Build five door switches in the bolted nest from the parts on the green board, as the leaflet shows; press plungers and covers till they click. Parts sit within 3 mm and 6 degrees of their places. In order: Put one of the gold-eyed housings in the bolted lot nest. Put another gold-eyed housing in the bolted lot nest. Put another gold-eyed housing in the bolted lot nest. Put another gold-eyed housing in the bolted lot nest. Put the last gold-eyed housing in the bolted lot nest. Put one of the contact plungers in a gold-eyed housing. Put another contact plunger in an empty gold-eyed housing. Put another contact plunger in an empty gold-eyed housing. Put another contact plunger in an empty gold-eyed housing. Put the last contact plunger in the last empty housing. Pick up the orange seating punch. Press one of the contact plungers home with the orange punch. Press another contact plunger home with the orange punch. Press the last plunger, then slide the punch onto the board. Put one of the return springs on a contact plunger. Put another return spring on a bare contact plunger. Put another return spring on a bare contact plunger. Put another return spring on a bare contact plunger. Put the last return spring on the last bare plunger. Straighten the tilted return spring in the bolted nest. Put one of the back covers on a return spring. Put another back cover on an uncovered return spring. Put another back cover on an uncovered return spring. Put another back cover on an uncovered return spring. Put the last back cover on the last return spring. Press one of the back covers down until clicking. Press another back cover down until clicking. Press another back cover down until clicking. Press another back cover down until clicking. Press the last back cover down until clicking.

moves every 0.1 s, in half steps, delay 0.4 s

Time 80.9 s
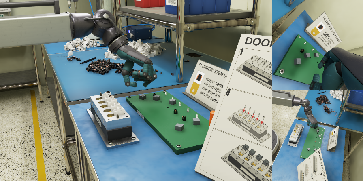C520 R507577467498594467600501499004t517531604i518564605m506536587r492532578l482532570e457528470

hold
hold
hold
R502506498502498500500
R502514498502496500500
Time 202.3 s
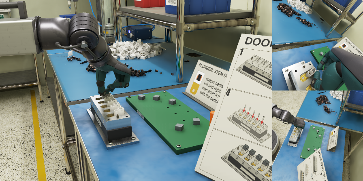C520 R483574450491599508562500578000t518538604i519558604m506536587r491531578l482532570e449526420

Rm500498496
Rt500502499m500498496r500499496l501499496
Rt500501500m500499496r500499496
Ri500499500
R502500500498502498500m500500499r500500499l500501501
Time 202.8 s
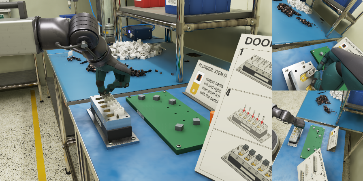C520 R483574450491599508562500578000t518539603i519555603m506536585r492531577l482532569e449526420

R502498500493500493500t501500500i499500500m500501502r500500501l500501502
R502496502487500487500m500501503l500501503
R500496502482500482500m500501503r500500501
R498496502480500482500t499500500r500501501l500500503
R500498502483498484500m500501502
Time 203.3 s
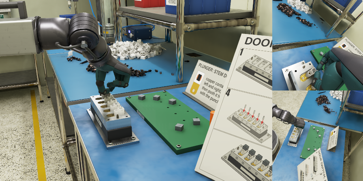C520 R483574450491599507563500578000t518539604i520555603m506534580r492530573l483531564e449526421

R502500500487500487500r500500501
R500502502489500487500
R498500502487500487500m500500501
R498500502485500487500
R498500504483500484500
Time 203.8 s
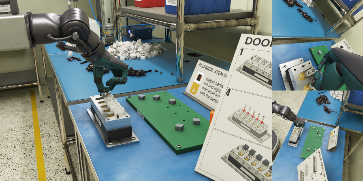C520 R483573450505600493563503578000t517538604i519556603m506535583r492531575l482531568e442524426

R495502506483500484500l500501501
R496502504485500487500
R500502502493500491500
R502502500
hold
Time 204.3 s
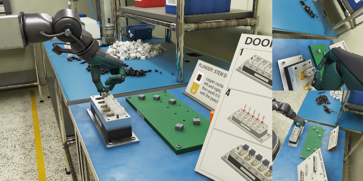C520 R483573450517597481563504577000t517538604i519556603m506535585r492531576l482531568e436524431

hold
hold
R500494500
R500488500
R502482500
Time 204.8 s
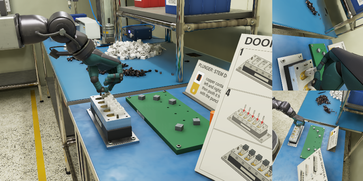C520 R483573451523594475564505577000t517538604i519556603m506535585r492531576l482532569e433525434

R502482500
R502484500
R502486500
hold
hold
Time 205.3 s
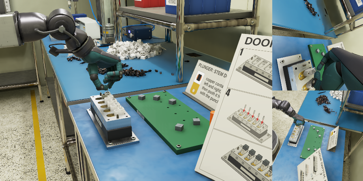C520 R483571451523594475564505577000t517538604i519556603m506535585r492531576l482532569e432523434

hold
R502512500497500512500
R502522500496500524500
R504522500499500530500
R506514499501500530500
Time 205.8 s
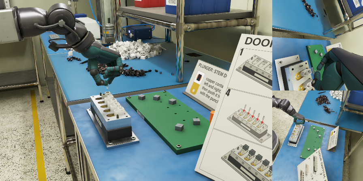C520 R483568451523594475564505577000t517538604i519556603m506535585r492531576l482532569e433521434

R504508498500500520500
R504506498
R502506500500500502500
hold
R504504498500500498500
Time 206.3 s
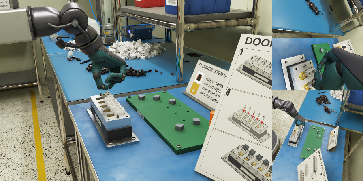C520 R483572451505596474561517577000t517538604i519556603m506535585r492531576l482532569e442520435

R504502498500500496500
R502502498499500490500
R500500500500500484500
R496500500500500478500
R496500500500500476500
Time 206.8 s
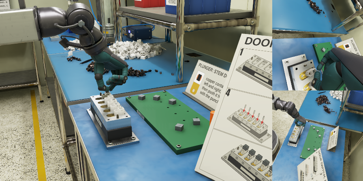C520 R483574451502596474561519577000t517538604i519556603m506535585r492531576l482532569e444521435

R494502499500500476500
R494502499500500478500
R496500500499500486500
R500500500
hold
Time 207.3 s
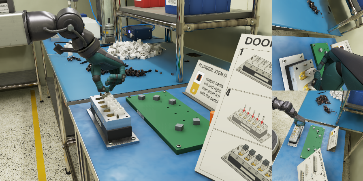C520 R483574451517595474563510577000t517538604i519556603m506535585r492531576l482532569e436523435

hold
hold
hold
Ri500501500
Rt500499500
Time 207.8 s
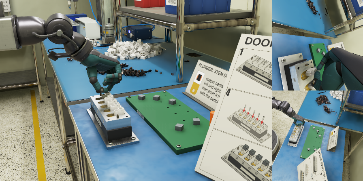C520 R483574451526593473564504577000t517538604i519556603m506535585r492531576l482532569e431526435

Rt500498500i500501500
Rt500498500i500501500
Ri499503501r500500501
R502496500m500501501l500500501
R502490500
R502484500
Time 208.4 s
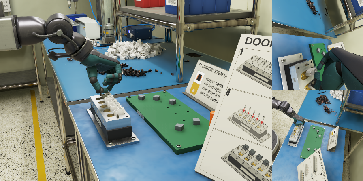C520 R483574451526593473564504577000t517537604i519557603m506535585r492531576l482532569e431526435

R500476500m500500501r500501500
R500468500l501501501
R502464498
R502474498r499500500
hold
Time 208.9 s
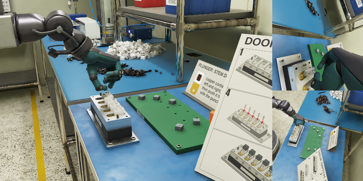C520 R483571451526593473564504577000t517536604i519560604m507536586r492531577l481532570e431524435

hold
hold
R527500507502502500500t500497500i499503500
R557502513502504500500t500493500i499507501
R582508520502506500500t500492500i499508501
R594516523502508498500t500494500
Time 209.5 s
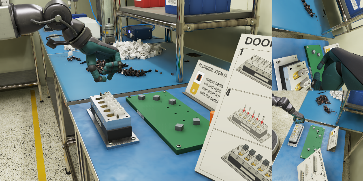C520 R482565451526593473564504577000t517536604i519560604m507536587r491531578l482533570e431519435

R598526523502512498500
R596536523504512498500
R594542523504512498500
R592546521504512498500
R590544521502512498500
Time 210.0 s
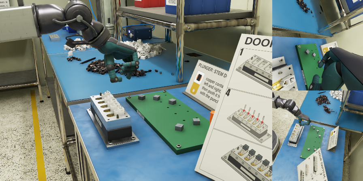C520 R497567455525593473567503574009t517528604i518567605m507536587r491531578l482533570e445520439

R584544520502510498500
R567538516502506498500
R543532510502504498500
R522518504
hold
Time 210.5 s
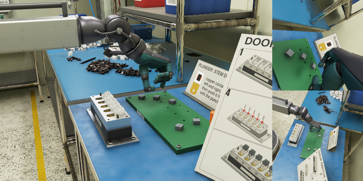C520 R521577461522594473575501566010t517527604i518568605m507536587r491531578l482533570e468529447

R500500498
hold
hold
hold
R500506500
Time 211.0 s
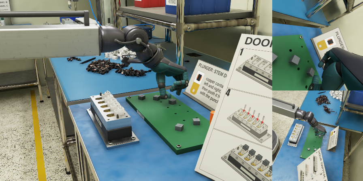C520 R532583463522594474577500564010t517527604i518568605m507536587r491531578l482533570e478535450

R500514500
R500518498
R502518498
R502516498
R500514500
R500510500
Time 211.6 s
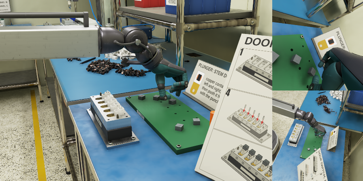C520 R531585463522594474577500564010t517527604i518568605m507536587r491531578l482533570e477536450

hold
hold
Rt500502500i500498500
Rt500505500i500495499
hold
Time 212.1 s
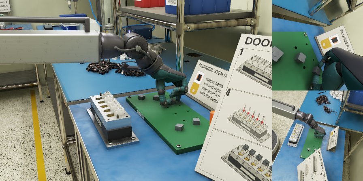C520 R532589463522594474577500564010t517527604i518568605m507536587r491531578l482533570e478539450

Ri501495499
Rt500502500i501496499
hold
Rt500499500i500499500
Rt501501499i500498499m500499497r500499496l501499498
Rm500498496l502499496
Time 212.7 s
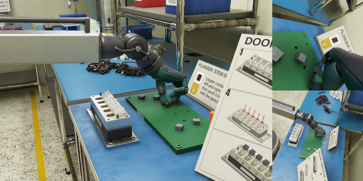C520 R532589463522594474577500564003t517532604i518563604m507536587r491531578l482533570e478539450

R500496498t500503499i500496499m500498496r500499496
R498490498m500498496r500499496l502499496
R482474494500502500500t500503499m500498496r500499496l501499496
R463460490500506500500i501496498m500499496r500499496l501500497
R437454484500512500500m500499496r500499496l501500498
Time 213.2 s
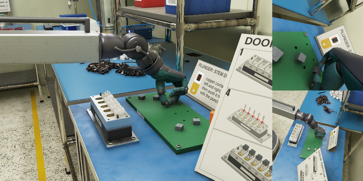C520 R532589463522594474577500564001t518532604i519561604m507535584r491531576l482532568e478539450

R420456478500518500500
R408456475500522500500m500500497r500500497
R406458475500524500500
R406458475500526500500
R406462475500526500500
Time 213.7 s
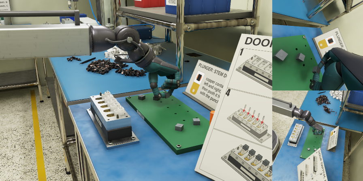C520 R524581461521594473580499560000t518533604i519561605m507533578r491529571l483531562e470533449

R406478475500524500500
R410496475500520502500
R426506479498514502500
R445508487498510502500
R471506493
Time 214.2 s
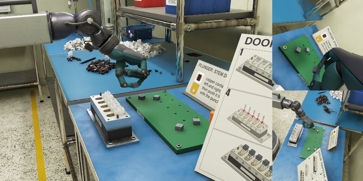C520 R499571455516594470591498542000t518533604i519561605m507533575r492529570l483530561e444524447

R490502497
hold
hold
R500506500493500491500
R498510500486502483500
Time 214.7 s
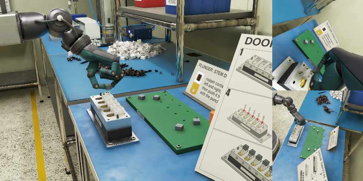C520 R482571450513594468595498531000t518533604i519561605m507533575r492529570l483530561e428524446

R496510500486502481500
R498508502490500483500
R500506500493498489500
R502504500
R504504498500500500500
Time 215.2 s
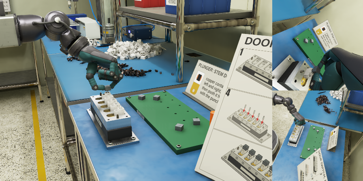C520 R482572450517591463595494531000t518533604i519561605m507533575r492529570l483530561e425527448

R506504497504500504500
R506502497505500511500
R506502497509500515500
R504502496510500517500
R504502498511500515500
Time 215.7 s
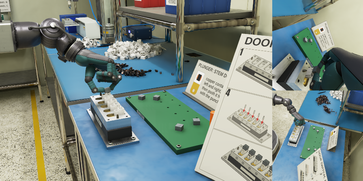C520 R482573450525587458594488532000t518533604i519561605m507533575r492529570l483530561e422530449

R502502500507500511500
R502504500503500506500
hold
hold
hold
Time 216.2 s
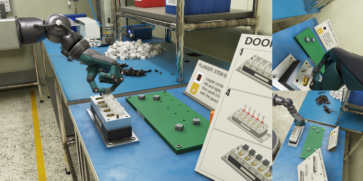C520 R482573450514593465595497531000t518533604i519561605m507533575r492529570l483530561e427527447

Rt499501499i500498499
Rt499500500i500500501r500500499l500500499
Rt500499500i500501500r500500499l500500499
Rr500500501l500500501
Rt501498500i500501500r500500501l500500501
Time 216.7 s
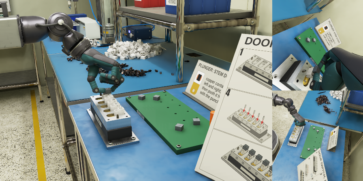C520 R482574450512593466595499531000t518533604i519561605m507533575r492529570l483530561e428526446

Ri500501500
Rt500495500i499504500r500500499
Rt500496500
Rt500498500m500500501r500500501l501500501
Rt500501500m500500505r500501503l500500504
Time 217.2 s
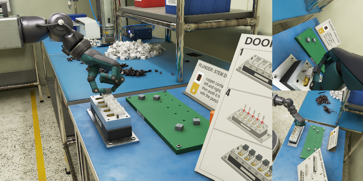C520 R482574450512593466595499531001t518532604i519563605m507533575r492529570l482530561e428527446

R500498500m500502508r500501506l500500505
R500492498t499501500r499502504
R502486498m499503506r500501503
R502482498m499501503r500501502l500502504
R513482511500496502500t500498500i500502500m500501503r500500502l500502504
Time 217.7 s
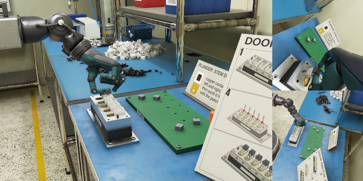C520 R482574450512593466595499531007t518528604i518567605m507533577r492529571l483530563e428527446

R531484531500488502500m500501502l500501502
R550496547502480500500l500501502
R561512556502474500500
R565528560502468500500
R563538560502466500500
